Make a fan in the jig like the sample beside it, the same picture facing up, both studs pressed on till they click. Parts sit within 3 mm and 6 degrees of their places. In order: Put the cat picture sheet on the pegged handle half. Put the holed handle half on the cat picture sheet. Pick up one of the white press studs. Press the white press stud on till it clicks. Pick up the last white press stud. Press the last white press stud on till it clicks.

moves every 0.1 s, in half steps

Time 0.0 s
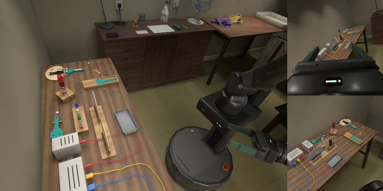C544 R586620333411507545544536582110e644544361

R500500502
B500498500
B501494500
R499498504 B503488500
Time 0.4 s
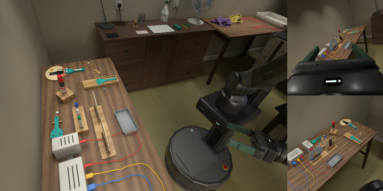C544 R585620334411507545544536582110e644544362

R497498505 B505482500
B506477500
B507471500
B509465500
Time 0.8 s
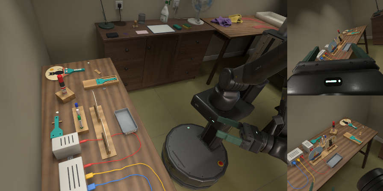C544 R577620343411507545544536582110e636544369

B510460500
B511456500
B512452500
B513448500
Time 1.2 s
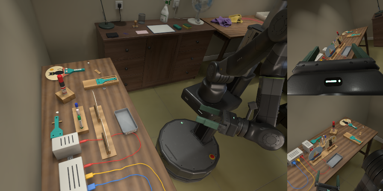C544 R562620358411507545544536582110e623544383

B514444500
B515440500
B515437500
B516435500
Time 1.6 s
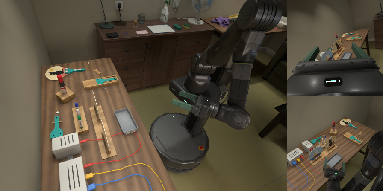C544 R543620378411507545544536582110e604544403

B517433500
B517431500
B517430500
B517430500
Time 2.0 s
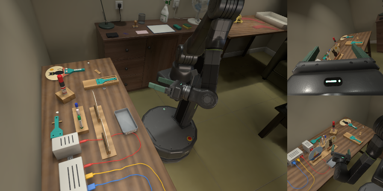C544 R521620400411507545544536582110e582544425

B518430500
B518430500
B517431501
B516432501
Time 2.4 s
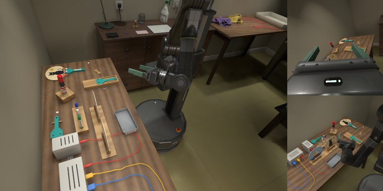C544 R499620423411507545544536582110e560544448

B516434500
B516437499
B515440500
B514443500
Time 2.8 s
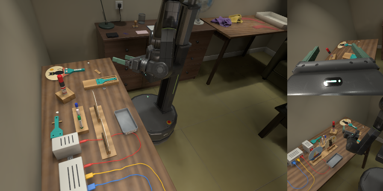C544 R479620443411507545544536582110e540544468

B513446500
B513450500
B512455500
B510459500
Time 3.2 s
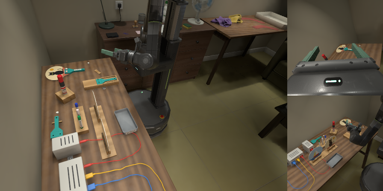C544 R463620459411507545544536582110e523544485

B508464500
B507470500
B506476500
B505481500
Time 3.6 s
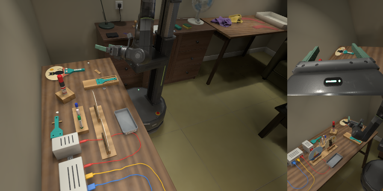C544 R454620468411507545544536582110e514544495

B504486500
B502492500
hold
hold
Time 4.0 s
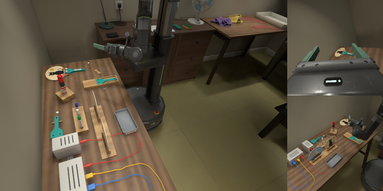C544 R452620470411507545544536582110e511544498

hold
hold
hold
R499500506497504497500
R499500506495508495500
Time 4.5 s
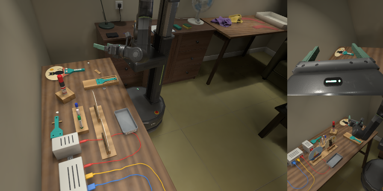C544 R453620470412508546546536581110e511543498

R500502508490516490500
R502508508485524485460
R505510505480534482460
R511514502475540481460
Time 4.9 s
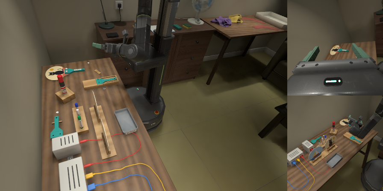C544 R453622471423522559563538568109e509543499

R514516499473542479460
R514516499474542481463
R516516497474542483500
R517516494476544483500
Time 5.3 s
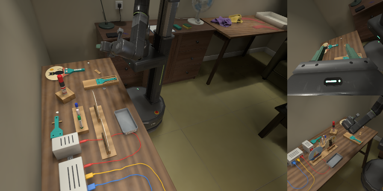C544 R456625470449545573585538536070e505544498

R517516492476546485500
R517516492475546487500
R517516492475546489500
R519514492477548488500
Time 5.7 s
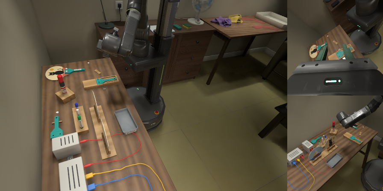C544 R460629468481563575595532497050e499544498

R518514490479548488500
R516514488479548490500
R516514488479550490500
R516514488482550492500
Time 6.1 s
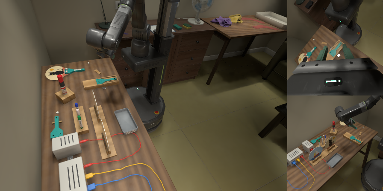C544 R464633465514574565588521458050e493544499

R516512486482550492500
R515512485482550492500
R515510485484550491500
R515510485486550491500
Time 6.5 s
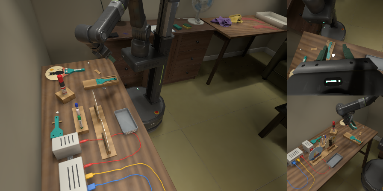C544 R467636461540580545567508426050e487543503

R513510485486552491500
R511510485488552492500
R511510485488550492500
R511510483488550490500
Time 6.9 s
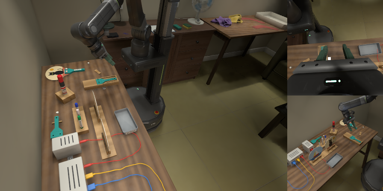C544 R470638457558579518533497406050e484541509

R509510484490552490500
R509510484490552490500
R509508484491552488500
R506508482491552488500
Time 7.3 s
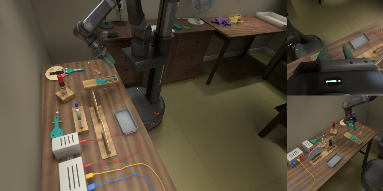C544 R472641453566574487493489401050e482538515

R505508483493552487500
R505510485493552487500
R505510485493550487500
R505508485493550485500
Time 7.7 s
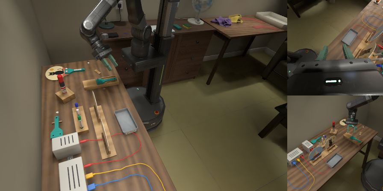C544 R473643449562566458455487412050e481536520

R503510483494550483500
R501510485494550483500
R501510485494550483500
R501510487494548481500
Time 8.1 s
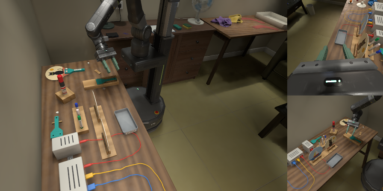C544 R473646445549557434423492436050e481535523

R501510487494542483500
R500510490495534487500
R501508496496524491500
R500506500499514494500
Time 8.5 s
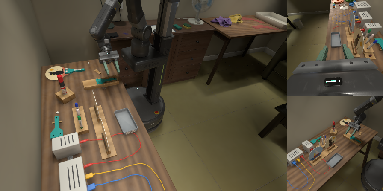C544 R473648443535549421409499459050e480535523

hold
hold
hold
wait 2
R502496502
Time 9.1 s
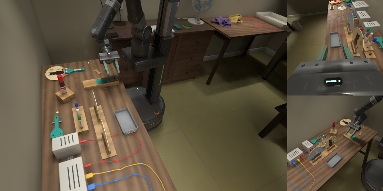C544 R473649442534549420408500461050e480535522

hold
R502498502
hold
hold
R493500497498500500490
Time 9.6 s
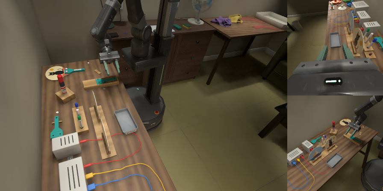C544 R473648442534549420408500461050e480535523

R482500492
R463500479500500498500
R444500469
R426502460
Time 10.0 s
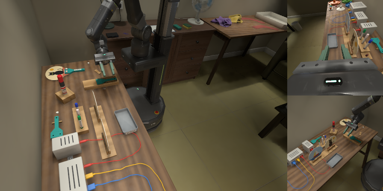C544 R465649438535548420408501461040e476538520

R419502454500502500500
R425504453500502498500
R437508454
R459514460
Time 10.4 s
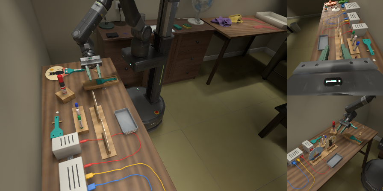C544 R449650427535548420408502461040e467545513

R478518466
R498522470
R509528474
R513528475
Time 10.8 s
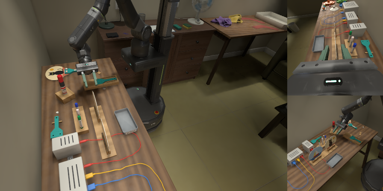C544 R447655420535548419408502461040e464550507

R513526475
R512524479
R509518484
R506512489
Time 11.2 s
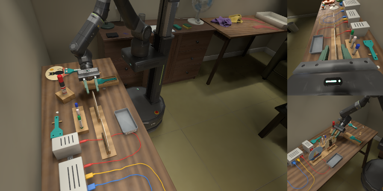C544 R449661415535548419408502461040e463554502

R505506495
R502502500
hold
R500498502
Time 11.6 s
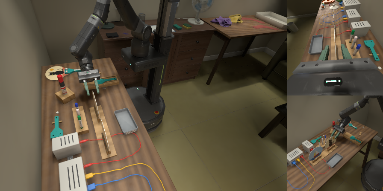C544 R449662414534548419408502462040e463555501

hold
R502498502500500500460
hold
R500498502
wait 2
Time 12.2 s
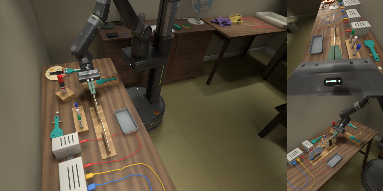C544 R449662414534548419408502462001e463555501

hold
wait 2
E507503
E529512
E561524
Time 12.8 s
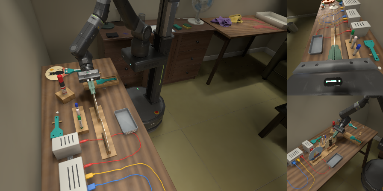C544 R449662414534548419408502462000e463555501

E594537
E620548
E635554
E636554
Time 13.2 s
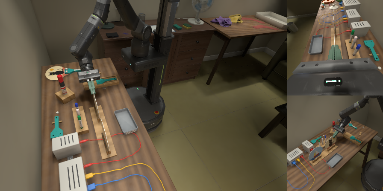C544 R449662414534548419408502462000e463555501

E622549
E596539
E561525
hold
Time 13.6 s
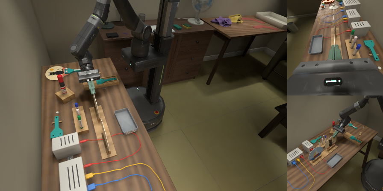C544 R449662414534548419408502462000e463555501

hold
hold
hold
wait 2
R501492501
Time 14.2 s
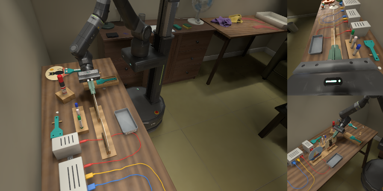C544 R449662414534548419408502462000e463555501

R501484501
R500472503
R500462503
R501454504501500499500
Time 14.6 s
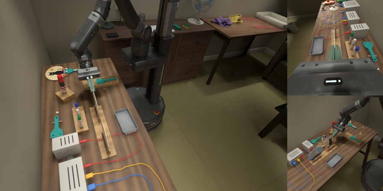C544 R449657414534548419408502462000e465552503

R499448507501500496500
R493452518504500487500
R486462534507500479500
R476476552512500469500
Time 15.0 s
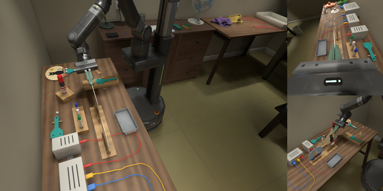C544 R448647417539548421408512462000e467547508

R465488570516500462500
R457502584517500458500
R451510593517500455500
R450514597519498456500
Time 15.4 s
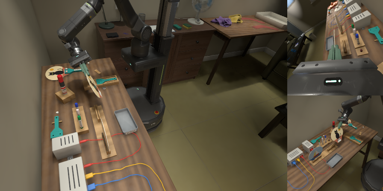C544 R438647435553543427417544466000e457550514

R451518599517498458500
R451522596517500458500
R450526594519500456500
R453528592519498456500
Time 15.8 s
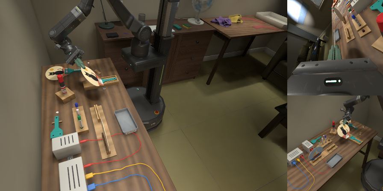C544 R427652456566533433437573474000e442558519

R457530584517500458500
R464528569516500462500
R474524551513500468500
R486518531509500477500
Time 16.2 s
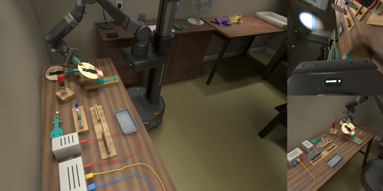C544 R418658471574520436461591484000e429570524

R494510517504500487500
R499504507503498494500
hold
hold
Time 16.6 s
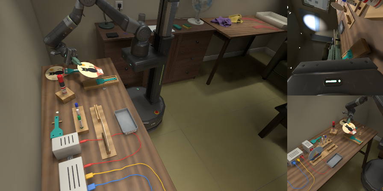C544 R417660474576517437467593486000e426573525

hold
hold
R500504500
R497514500500502500500
R493530499
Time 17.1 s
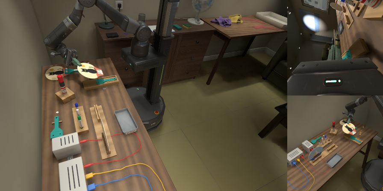C544 R417662473575517436467593486000e425574525

R489544497
R487550496499502501500
R490548499
R494540500
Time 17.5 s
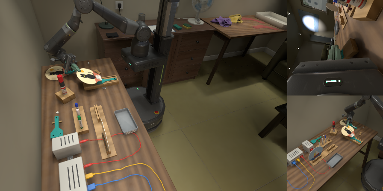C544 R414673473575517436467593486000e421583523

R497532500
R499524499
R500516500
R503510500
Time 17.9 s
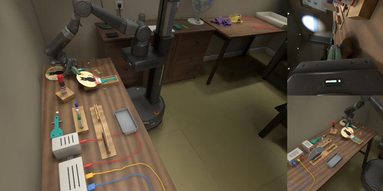C544 R413678473575517436467593486000e418588523

R503506500
hold
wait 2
R501498501500500500540
R501498501500500500540
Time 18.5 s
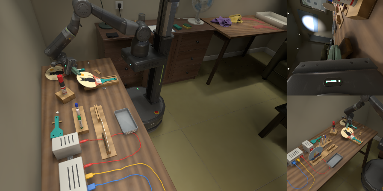C544 R413679473574517436467593486000e418588522

R501498501500500500540
R503498500500500500540
R503498500500500500540
R503500500500500500540
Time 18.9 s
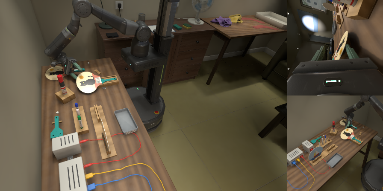C544 R413679473575517436467593486080e418588522

R501500501500500500523
hold
R497498500
R493498499
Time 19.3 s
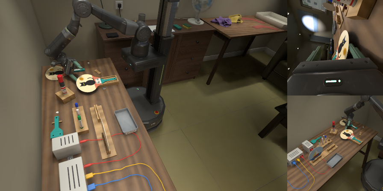C544 R413679473575517436467593486092e418588522

R487498496
R479498496
R479500496
R483500497
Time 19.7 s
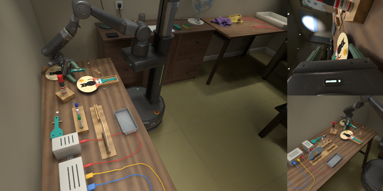C544 R408679472575517436467593486092e417591523

R492498497
hold
hold
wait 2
R501492501
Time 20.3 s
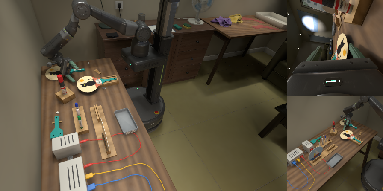C544 R407679471575517436467593486092e417591523

R501482501
R506462500500500503500
R510444499500500506500
R517424492499498510500
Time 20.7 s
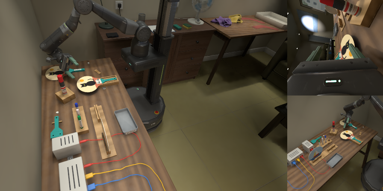C544 R409669471574519436464592486092e420584524

R521410485497496514484
R527404471497496520500
R530406456497496525500
R530414439497496528500
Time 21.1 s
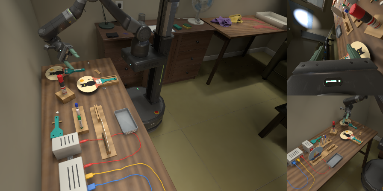C544 R414649463572530437450585483076e433566523

R526424427497496531500
R522440411495496532500
R518452401494496534500
R512470393495496535500
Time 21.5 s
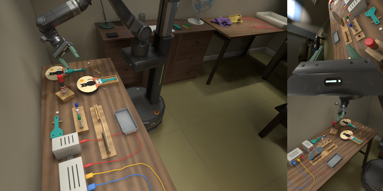C544 R418637443564545438431569478076e447555517

R509482390495496535500
R505498385495496535500
R501510387495496535500
R497526388494496534500
